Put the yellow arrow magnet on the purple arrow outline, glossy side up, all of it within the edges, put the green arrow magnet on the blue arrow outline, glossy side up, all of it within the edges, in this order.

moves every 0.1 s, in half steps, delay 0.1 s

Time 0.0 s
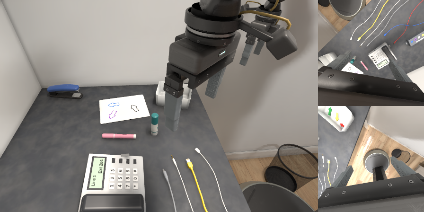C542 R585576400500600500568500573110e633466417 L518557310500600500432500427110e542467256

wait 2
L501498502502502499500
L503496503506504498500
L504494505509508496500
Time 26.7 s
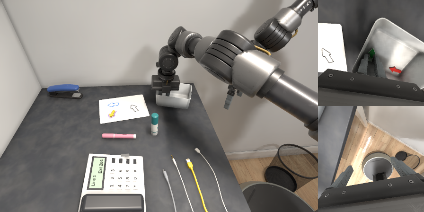C542 R585625400500600500568500573110e633515417 L511636407496600504600503508018e544552350

L500500500502500499482
hold
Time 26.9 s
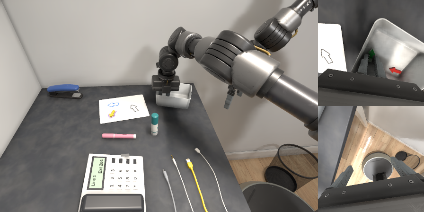C542 R585625400500600500569500573110e633515417 L511636408496600504600503508018e544552350

hold
hold
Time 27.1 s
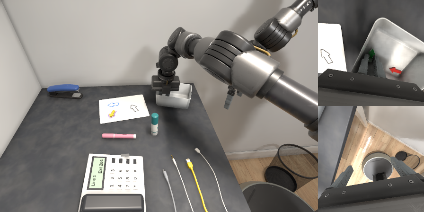C542 R585625400500600500568500573110e633515417 L511636408497600505600503508010e543552350

hold
hold
L500476500
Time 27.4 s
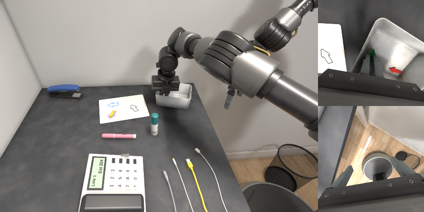C542 R585625400500600500568500573110e633515417 L511636408497600505600503508009e543552350

L501450502
L503412501500496500500
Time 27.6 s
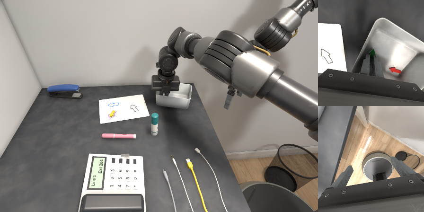C542 R585625400500600500568500573110e633515417 L511635408497600505600503508009e543551350

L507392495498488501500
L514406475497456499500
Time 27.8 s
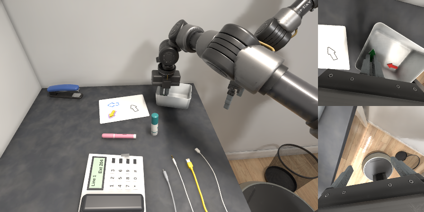C542 R585625400500600500568500573110e633515417 L511627408497600505600503509009e545546350

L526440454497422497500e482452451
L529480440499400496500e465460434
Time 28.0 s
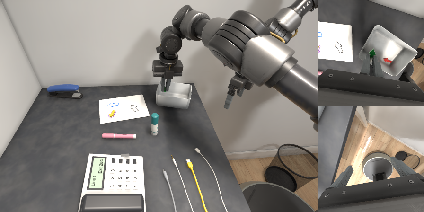C542 R585625400500600500568500573110e633515417 L513616406496600504598503520009e546540349

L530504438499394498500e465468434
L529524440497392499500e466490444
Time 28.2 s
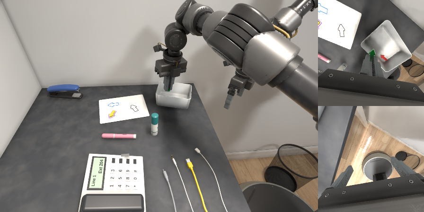C542 R585625400500600500569500573110e633515417 L515614401496600503586502552009e542536342

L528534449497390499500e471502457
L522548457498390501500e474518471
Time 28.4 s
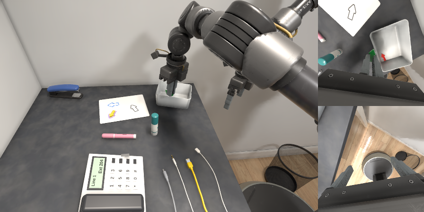C542 R585625399500600500568500573110e633515417 L518615395495600501561502579009e539534336

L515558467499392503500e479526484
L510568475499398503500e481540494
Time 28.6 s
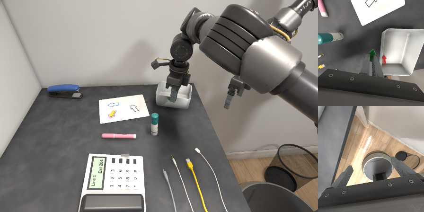C542 R585625400500600500569500573110e633515417 L520620390496600498528503596009e536535333

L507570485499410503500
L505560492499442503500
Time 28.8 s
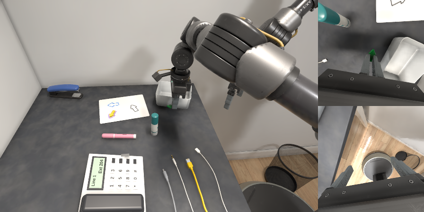C542 R585625399500600500569500573110e633515417 L522626387496600496493503600009e535539332

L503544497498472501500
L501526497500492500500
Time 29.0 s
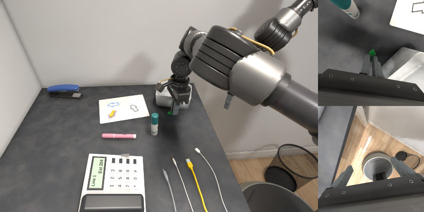C542 R585625400500600500568500573110e633515417 L522633387496600495470504595009e533544332

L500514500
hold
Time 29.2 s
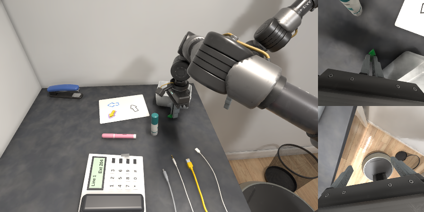C542 R585625400500600500568500573110e633515417 L522636386496600494466504594009e533546333

hold
L500502500
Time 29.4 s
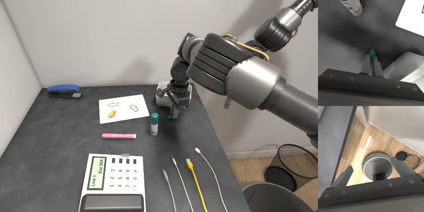C542 R585625400500600500568500573110e633515417 L522636386496600495466503594009e532547332

hold
hold
L500502500500500500512
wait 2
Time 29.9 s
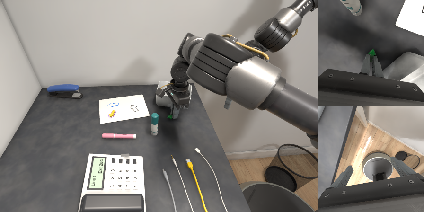C542 R585625400500600500568500573110e633515417 L522637386496600495466503594010e532547332

hold
L500494500503506501500
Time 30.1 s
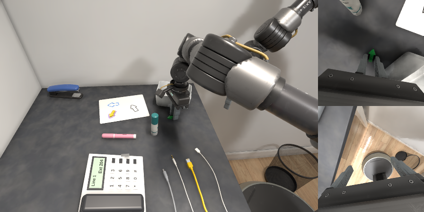C542 R585625400500600500569500573110e633515417 L522637386496600495466504594021e532547332

L500484500508518504500
L500478500515542507500
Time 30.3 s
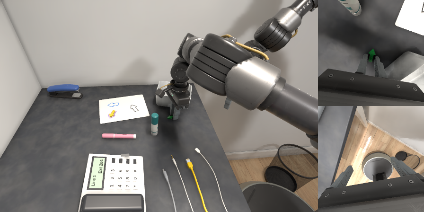C542 R585625400500600500569500573110e633515417 L522636386496600496469502595021e532547332

L498482501526570512500
L498488501533590520500e467482408
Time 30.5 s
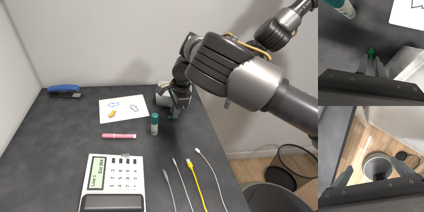C542 R585625400500600500568500573110e633515417 L522634386493600503485496599021e531545328

L497490499536598527500e468488399
L498492501533598537527
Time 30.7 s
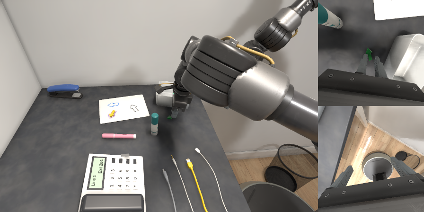C542 R585625400500600500568500573110e633515417 L522633387489598518518485597021e528543320

L496492501532598546500
L494494502530592551500
